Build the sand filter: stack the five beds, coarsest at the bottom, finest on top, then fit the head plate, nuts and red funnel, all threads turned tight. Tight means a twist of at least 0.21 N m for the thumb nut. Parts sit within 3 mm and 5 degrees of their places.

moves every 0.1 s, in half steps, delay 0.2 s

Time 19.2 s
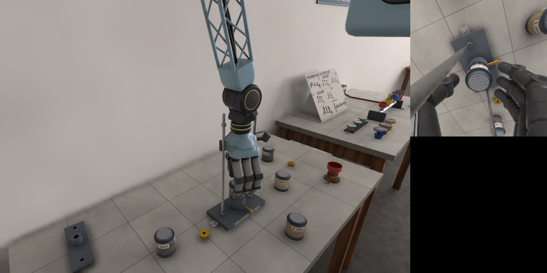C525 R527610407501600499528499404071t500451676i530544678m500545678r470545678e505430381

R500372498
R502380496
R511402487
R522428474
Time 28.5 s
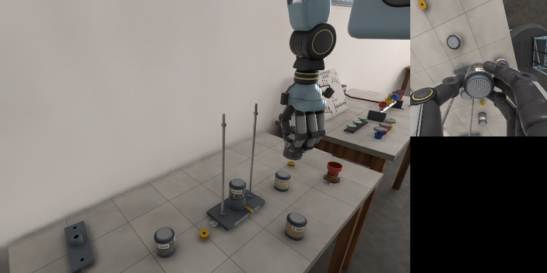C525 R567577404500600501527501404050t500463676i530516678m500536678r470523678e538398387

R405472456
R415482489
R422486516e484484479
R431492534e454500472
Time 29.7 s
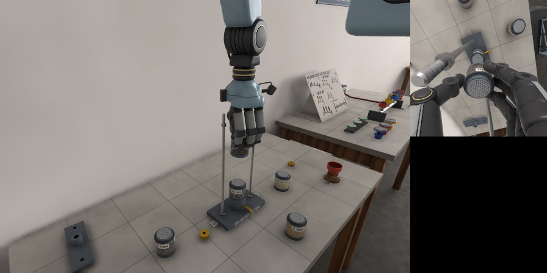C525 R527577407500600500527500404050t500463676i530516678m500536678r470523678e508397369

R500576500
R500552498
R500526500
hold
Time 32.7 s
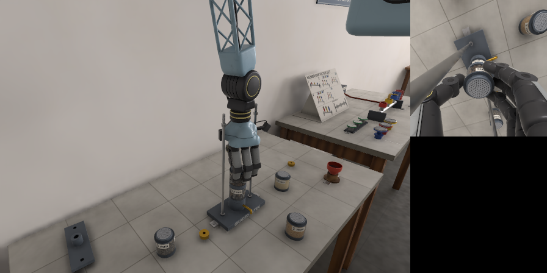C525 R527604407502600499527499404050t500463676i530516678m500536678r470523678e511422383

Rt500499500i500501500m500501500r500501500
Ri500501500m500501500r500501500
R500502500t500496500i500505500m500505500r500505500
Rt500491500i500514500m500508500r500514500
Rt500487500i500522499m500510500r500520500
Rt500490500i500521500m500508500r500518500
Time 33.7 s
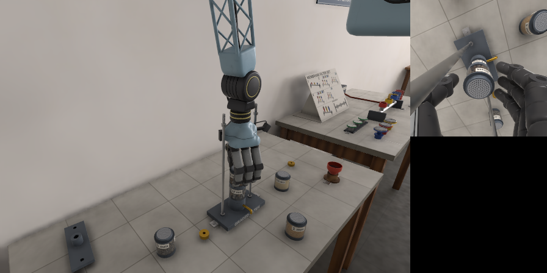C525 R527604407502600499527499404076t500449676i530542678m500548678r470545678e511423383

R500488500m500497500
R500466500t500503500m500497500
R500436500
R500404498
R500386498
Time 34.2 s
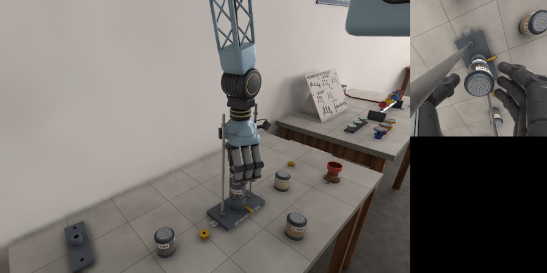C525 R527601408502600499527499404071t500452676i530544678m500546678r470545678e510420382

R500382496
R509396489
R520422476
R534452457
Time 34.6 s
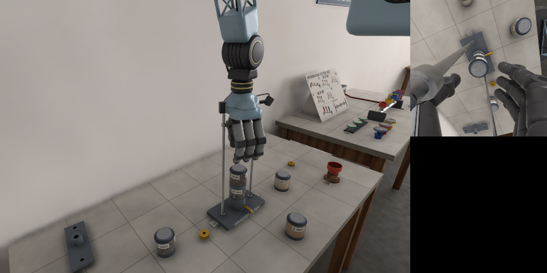C525 R527580407501600500527500404069t500453676i530544678m500545678r470545678e507403370

R545480440
R550496428e552468520
R538506425500500502500e535484517
R518512425e485504491
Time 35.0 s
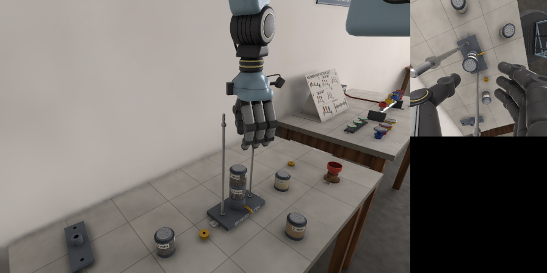C525 R533569400501600500528500404069t500453676i530544678m500545678r470545678e512390366

R504516424e442522469
R483522418e416534449
R457530412e403540434
R433538410e402546426
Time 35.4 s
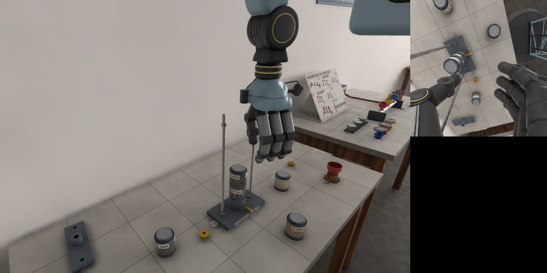C525 R538571384500600500528500404069t500453676i530544678m500545678r470545678e511390365

R413542414
R397546429
R390548447
R384546466
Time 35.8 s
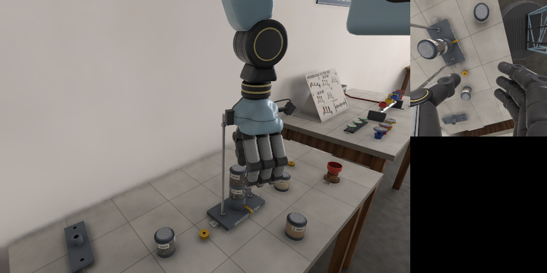C525 R526577367501600500527500404069t500453676i530544678m500545678r470545678e491398351

R381546484500500502500
R377546504
R378544520
R387550531
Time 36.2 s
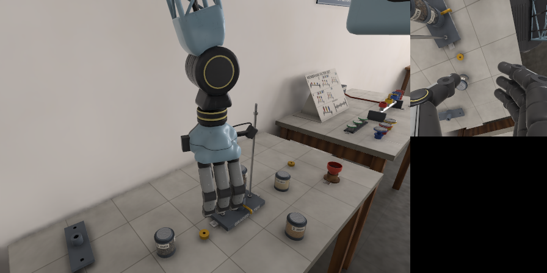C525 R506586359501600500527500404069t500453676i530544678m500545678r470545678e483405343

R399564532
R422578526
R449586516
R475578508
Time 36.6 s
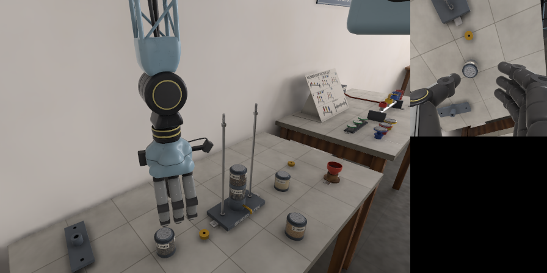C525 R479598364501600500527500404069t500453676i530544678m500545678r470545678e489414358

R492560503502500502500
R500536502
hold
hold
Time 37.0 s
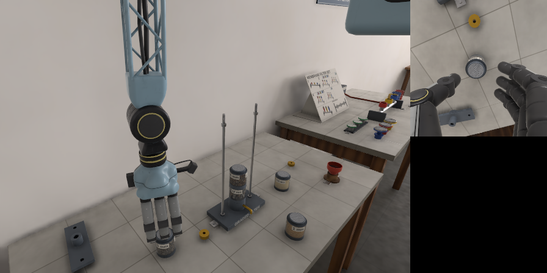C525 R472613366501600500527499404069t500453676i530544678m500545678r470545678e487429363

hold
R500502500
R500518504
R501538510
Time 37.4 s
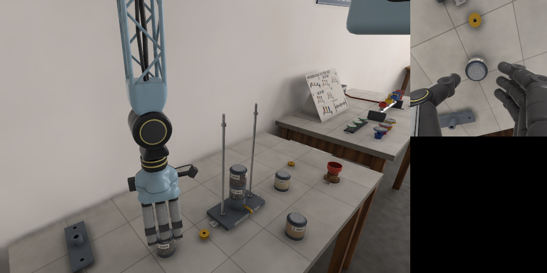C525 R472615366501600500527500404069t500453676i530544678m500545678r470545678e485431361

R503554510
R502558504500500502500
R500552500
R500538500
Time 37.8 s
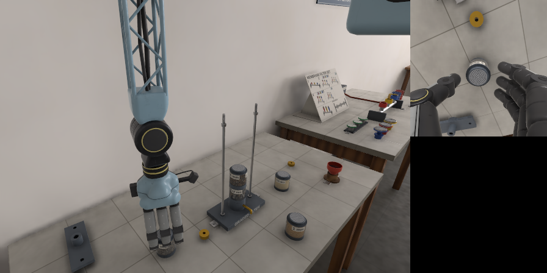C525 R472622367501600500527500404069t500453676i530544678m500545678r470545678e485438362

R500520502
hold
hold
hold
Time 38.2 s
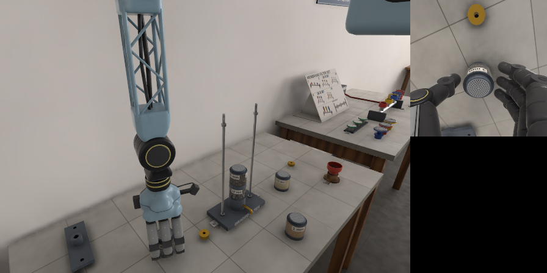C525 R472630367500600500527500404069t500453676i530544678m500545678r470545678e483446361

Rt500502500i500498500m500498500r500498500
Rt500505500i500495500m500495500r500495500
Rr500495500
Rt500505500i500495500m500495500r500495500
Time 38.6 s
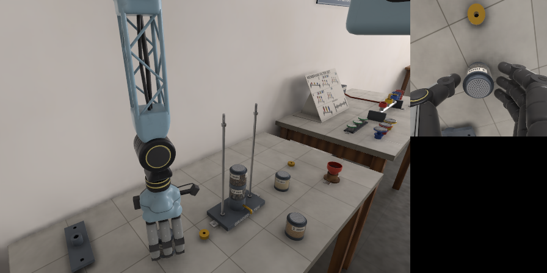C525 R472630367500600500527500404069t500453676i530544678m500545678r470545678e482446361

Rt500505500i500495500m500494500r500495500
Rt500505500i500495500m500494500r500495500
Rt500505500i500495500m500494500r500495500
Rt500505500i500494500m500499500r500495500
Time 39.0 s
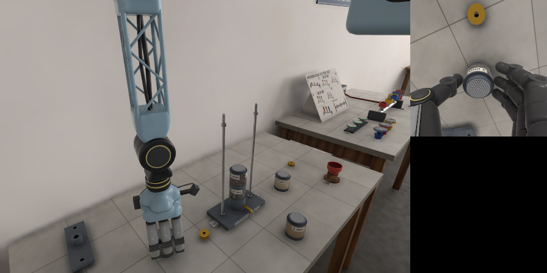C525 R472630367500600500527500404058t500458676i530539678m500539679r470539678e482446361

Rt500501500i500495500r500495500
Ri500495500r500494500
Ri500495500r500495500
Ri500495500r500495500
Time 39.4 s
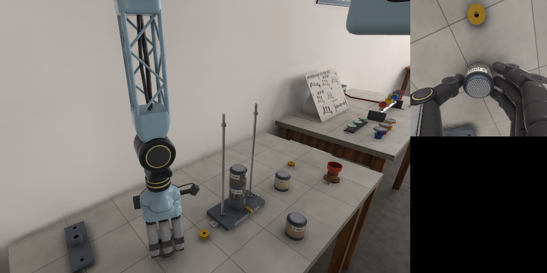C525 R472630367500600500527500404053t500461676i530532678m500537679r470533678e482446361

Ri500495500r500495500
Ri500495500r500495500
Ri500495500r500495500
Ri500495500r500495500
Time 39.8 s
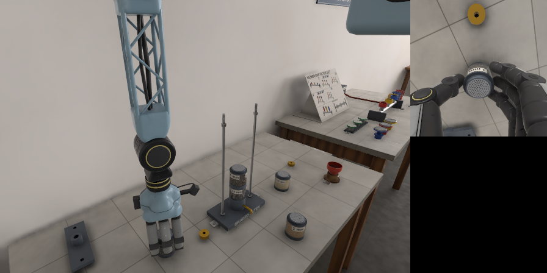C525 R472630367500600500527500404053t500461676i530527678m500537679r470527678e482446361

Ri500495500r500494500
Ri500495500r500499500
Ri500495500
Ri500494500
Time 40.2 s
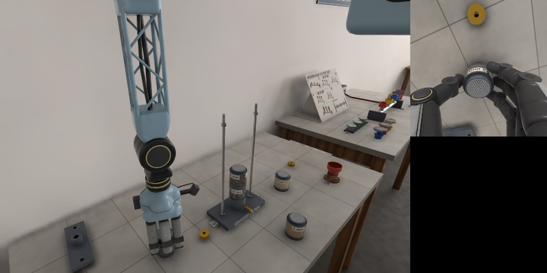C525 R472630367500600500527500404053t500461676i530521678m500537679r470523679e482446361

Ri500494499
Ri500494499
Ri500493499
hold
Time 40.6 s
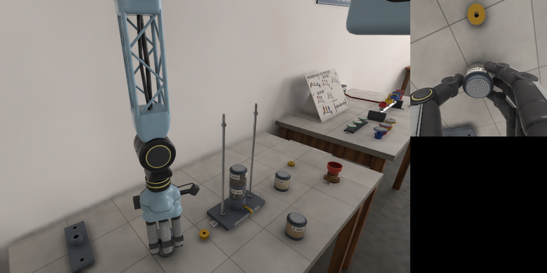C525 R472630367500600500527500404054t500460676i530517679m500537679r470523679e482446361

Ri500493499
Ri500493499
Ri500492499
Rt500505499i500496498m500497499r500497499
Rt500513497i500493496m500493498r500493498
Rt500520495i500490495m500489498r500489497
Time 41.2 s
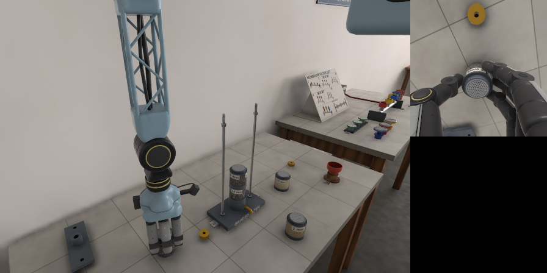C525 R472630367500600500527500404054t500459676i530513680m500537679r470523679e482446361

R502496500m500491498r500491497
R500476500t500514497i500492497m500494499r500493498
R502450500
R508416497t500515497m500493499
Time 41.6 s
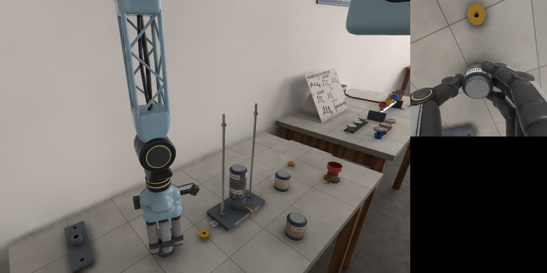C525 R472630367500600500527500404050t500461676i530512678m500534678r470521678e482446361

R519392494
R544390484t500517496i500491496m500492498r500491497
R572406476t500519495i500490496m500491498r500490497
R597426468t500520495i500489496m500490498e481430436
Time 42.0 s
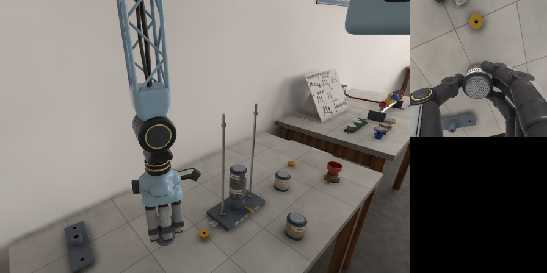C525 R474615367499600500527501404050t500461676i530512678m500535678r470522678e484431359

R609438469e479450436
R618442478r500490496e484462447
R619442490e497466468
R618440506e514466497
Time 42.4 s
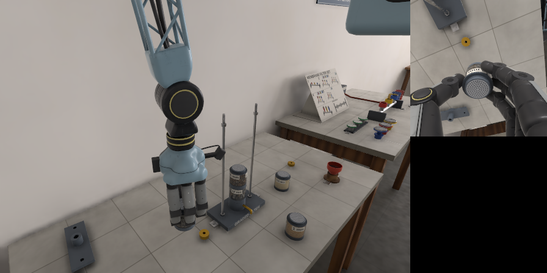C525 R488600362499600501527501404050t500462676i530512678m500534678r470522678e480415346

R617440522e528464520
R611440541e548458546
R604440557e567454564
R594442574e582446573
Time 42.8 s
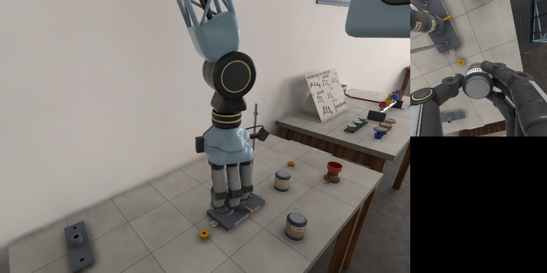C525 R512588361499600501527501404050t500462676i530512679m500534678r470521678e481408343

R583446583e594442576
R558454593e602444573
R532460597e596448558
R498470598e546474524
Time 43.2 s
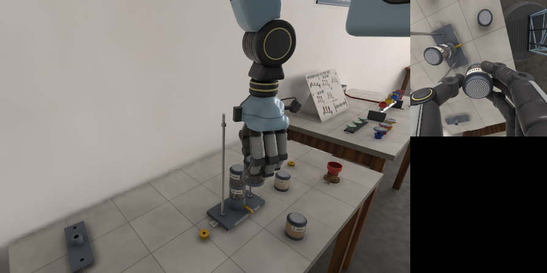C525 R534575375499600500527501404050t500462676i530512679m500534678r470521678e497398357

R470480598500500498500e493502493
R453496586e463526485
R448510572
R460532551
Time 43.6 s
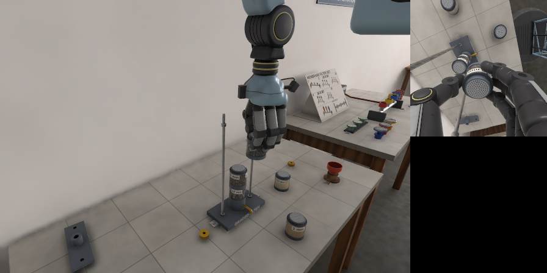C525 R537569393499600500527500404050t500462676i530512679m500534678r470521678e507392363

R475556530
R487564513
R494556505
R500536502
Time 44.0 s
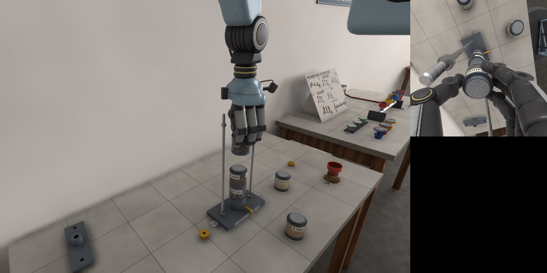C525 R528575407500600500527500404050t500462676i530512679m500534678r470521678e500402364

Ri500491496
hold
hold
R500498498
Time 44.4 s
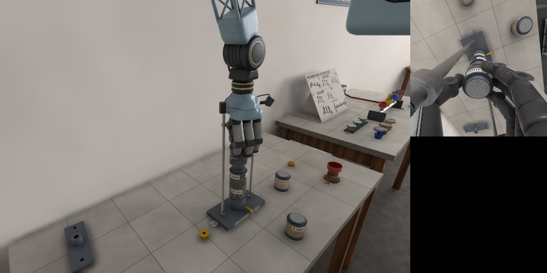C525 R527584408500600500527500404050t500462676i530512679m500534678r470521678e501408368

R500500498
R500510498
R502520498498500500500
R502524498
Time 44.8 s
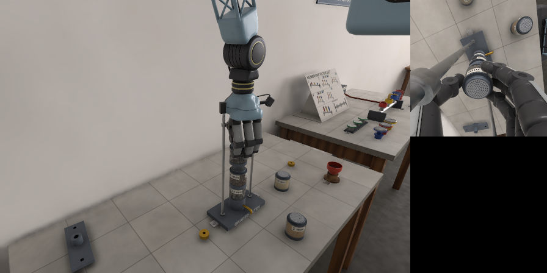C525 R527583407500600500527500404050t500462676i530512678m500534678r470521678e501408368

R502524498
R500520500
R500516500
R500508500
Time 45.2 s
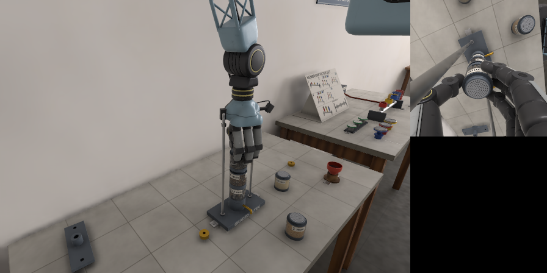C525 R527589407500600499527499404050t500462676i530512678m500534678r470521678e501412370

hold
hold
hold
Rt500510498i500495499m500495499r500495499
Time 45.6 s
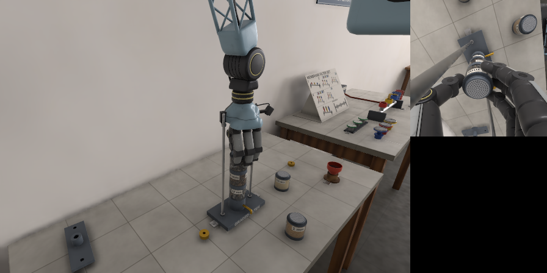C525 R527590407500600499527499404050t500462676i530512678m500535678r470522678e501414371

Rt500499500i500499500m500499500r500499500
Ri500501500m500501500r500501500
Rt500499500
Ri500501500m500501500r500501500
Rt500499500i500502500m500501500r500501500
Rt500495500i500506500m500505500r500506500
Rt500490500i500514499m500509500r500514500
Rt500488500i500516498m500511500r500523499
Rt500490500i500521499m500509500r500518499
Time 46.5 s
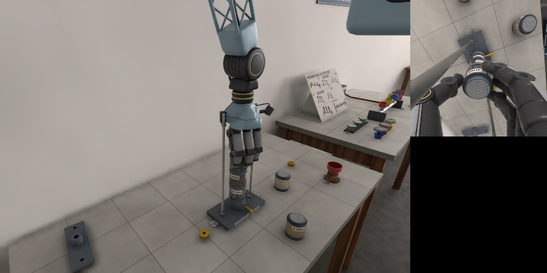C525 R527590407500600499527499404055t500459676i530514679m500537678r470525678e501414371

Rt500495500i500518500m500505500r500510500
Rt500499500i500515501m500501500
Rt500501500i500510501m500499500
Rt500502500m500498500
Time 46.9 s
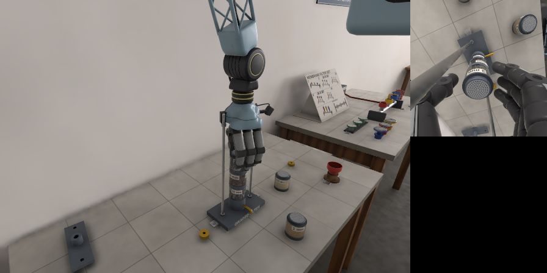C525 R527590407500600499527499404077t500448676i530535677m500548678r470545678e501414371

R500488500t500503500m500497500
R500468500t500504500i500501500
R500440498t500504500
R502418498
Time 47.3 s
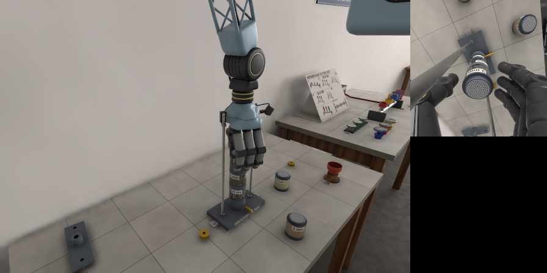C525 R527590407500600499527499404074t500449676i530544678m500547678r470545678e501413371

R507414491
R516428479
R533454461
R551478442
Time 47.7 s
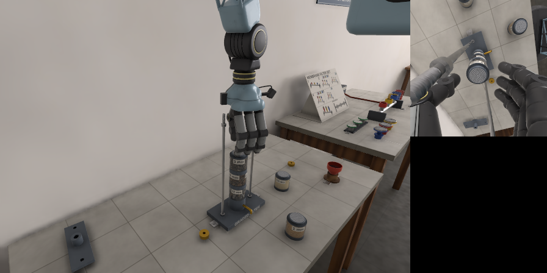C525 R528577407500600500527500404070t500452676i530545678m500545678r470545678e501401364

R566502431e548476526
R574522432500500500500e537502535
R576538436e505536533
R577556442e473576530
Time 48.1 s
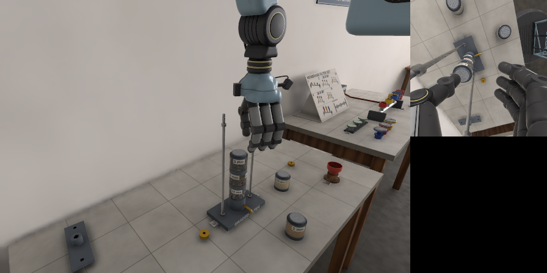C525 R537569396500600500527500404069t500453676i530545678m500545678r470545678e508392364

R580572452e467604537
R579586464e503608562
R576594476e545602584
R564604483e567602590
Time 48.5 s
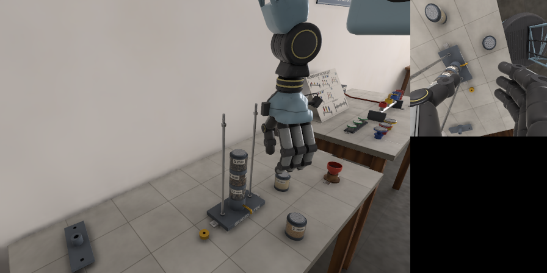C525 R553580384500600500528500404069t500453676i530545678m500545678r470545678e506405371

R549608484e562606577
R529600488e530602549
R517584491e502594522
R506562497e491572507
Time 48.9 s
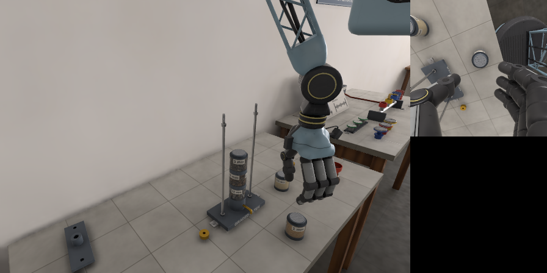C525 R566600380500600500527500404069t500453676i530545678m500545678r470545678e516427388

R502542500502500500500e496550504
R500520502e496526500
R500506500
R500500498
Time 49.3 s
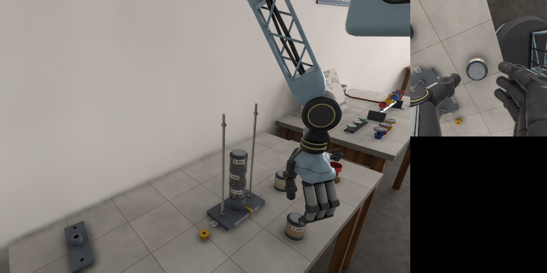C525 R568614379500600500527500404069t500453676i530545678m500545678r470545678e517442391

hold
hold
R500502500
R498518502
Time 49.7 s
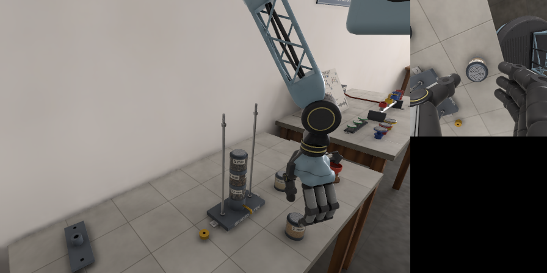C525 R568615379500600500527500404069t500453676i530545678m500545678r470545678e516443391

R496538504
R498556504
R498560502
R500552500
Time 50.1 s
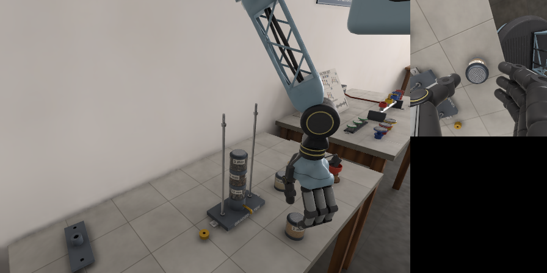C525 R568618379500600500527500404069t500453676i530545678m500545678r470545678e516447391

R500538500
R500520500
hold
hold
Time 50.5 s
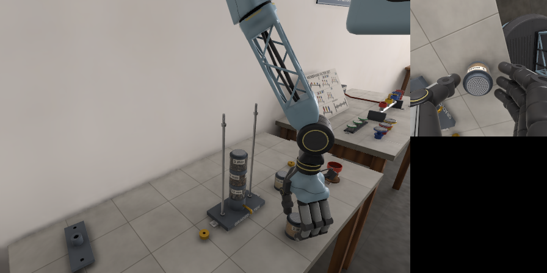C525 R568629379500600500527500404069t500453676i530545678m500545678r470545678e516457392

hold
Rt500504500i500496500m500496500r500496500
Rt500505500i500495500m500495500r500495500
Rt500505500i500495500m500495500r500495500
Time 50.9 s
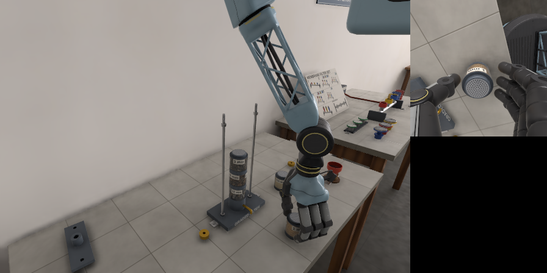C525 R568630379500600500527500404069t500453676i530545678m500545678r470545678e515458391

Rt500505500i500495500m500495500r500495500
Rt500505500i500495500m500495500r500495500
Rt500505500i500495500m500495500r500495500
Rt500505500i500494500m500495500r500495500
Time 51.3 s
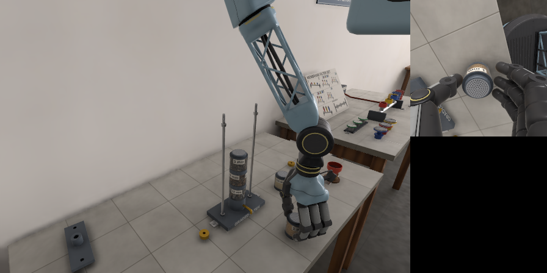C525 R568630379500600500527500404058t500458676i530539678m500540678r470539678e515458391

Rt500499500i500494500m500495500r500495500
Rt500499500i500494500m500499500r500495500
Ri500494500r500495500
Ri500494500r500495500
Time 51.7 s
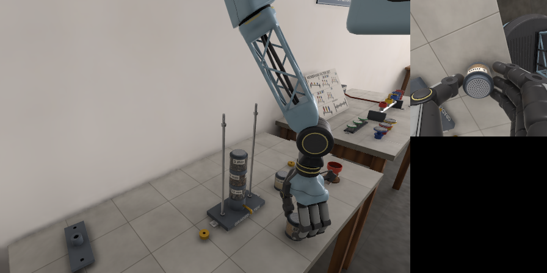C525 R568630379500600500527500404053t500460676i530533678m500536679r470534678e515458391

Ri500494500r500495500
Ri500494500r500495500
Ri500494500r500495500
Ri500494500r500495500
